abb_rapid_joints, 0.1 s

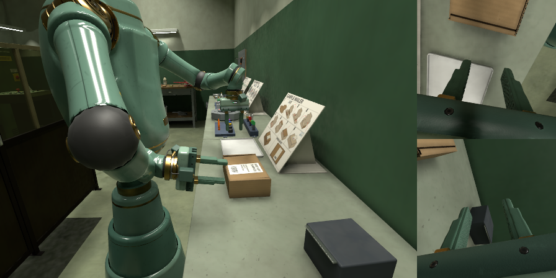R joints 39 49 -117 119 -26 -113 64, 330 -206 141, 99 6 -14, 14 0 99, 45. L joints 52 33 -66 108 102 -124 22, 395 140 171, 0 0 -100, -100 -5 0, 45. Torso joints 481. Base. Camera 314 -765 419, -3 95 -31, 100 2 -3
T_ROB_R: MoveAbsJ [39.0,49.1,-116.6,119.4,-25.6,-112.5,64.3], vmax, fine, tool0;
T_ROB_R: g_MoveTo 45.3;
T_ROB_L: MoveAbsJ [52.5,33.1,-65.7,108.3,102.5,-124.1,21.7], vmax, fine, tool0;
T_ROB_L: g_MoveTo 44.5;
Set_torso [481.2];
Set_base [0.0,0.0,0.0];

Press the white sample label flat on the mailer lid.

Stop;
